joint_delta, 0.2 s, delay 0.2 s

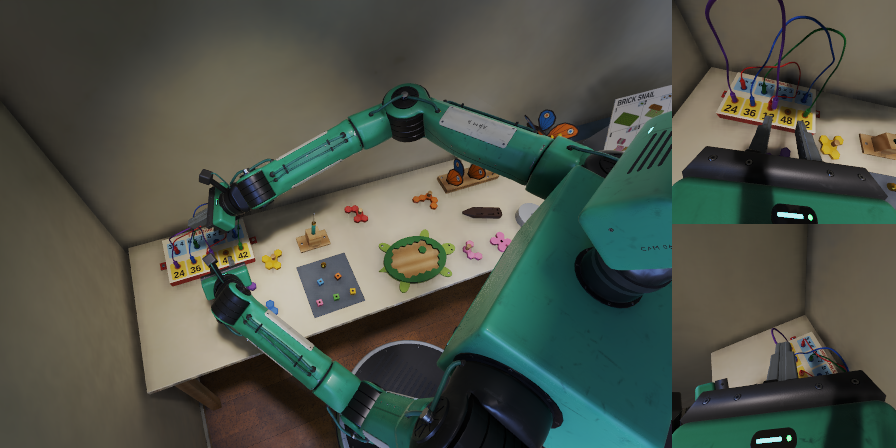R joints 81 4 -107 65 50 -24 -132, 767 152 263, 57 55 -61, 69 -72 0, 0. L joints 13 -5 4 91 25 -57 142, 693 161 140, 71 -38 -59, -47 -88 0, 35. Torso joints 788. Base. Camera 217 380 1108, 28 -45 -85, -79 -61 6

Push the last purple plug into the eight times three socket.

B500500500
